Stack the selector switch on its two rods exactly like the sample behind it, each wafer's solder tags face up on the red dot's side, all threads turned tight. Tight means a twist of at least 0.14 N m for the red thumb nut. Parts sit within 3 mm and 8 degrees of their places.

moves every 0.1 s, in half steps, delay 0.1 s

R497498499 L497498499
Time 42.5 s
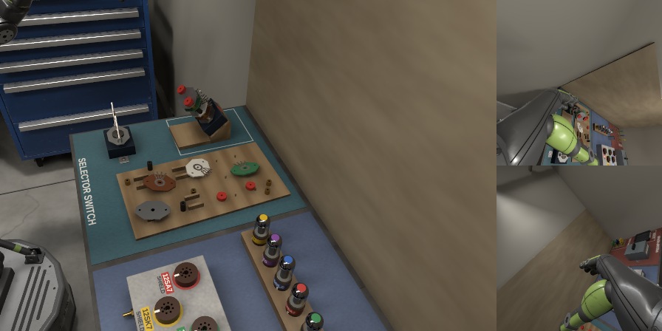C543 R426560350575514565566495425096t515488623i521606624m504606625r487607622l472604602e357607285 L422590501544506410418461457096t515512623i521394624m504394625r487393622l472396602e331636525

R496498498
R497498495
R498498492
R499498491500502500500
R498498492
R498498492
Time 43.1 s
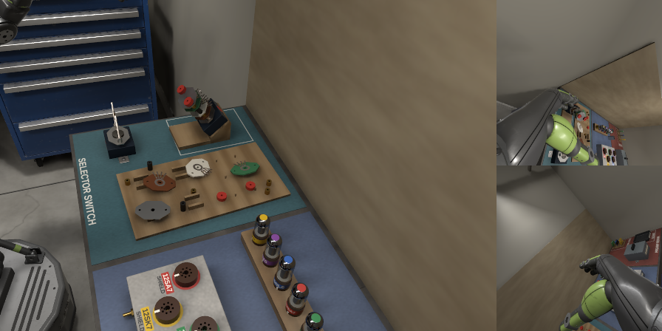C543 R426560349575514564565495424096t515488623i521606624m504606625r487607622l472604602e355607285 L422590501544506410418461457096t515512623i521394624m504394625r487393622l472396602e331636525

hold
hold
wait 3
R495496499
hold
hold
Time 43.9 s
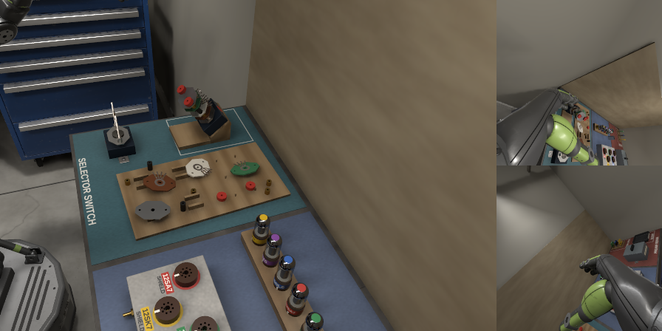C543 R426560348576514564565495424096t515488623i521606624m504606625r487607622l472604602e354607284 L422590501544506410418461457096t515512623i521394624m504394625r487393622l472396602e331636525

hold
hold
B502496502
B506488504
B510480507
B514473510
